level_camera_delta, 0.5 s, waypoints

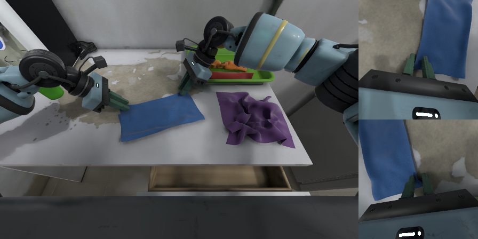R 13 352 363, -48 87 -15, -29 0 96, 20. L -194 354 289, 53 83 17, 30 0 -95, 20. Base. Head 0 57. Camera 496, 0 84 54, 100 0 0

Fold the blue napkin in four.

R500504500499500499500 L500502500 B500500500 E499499
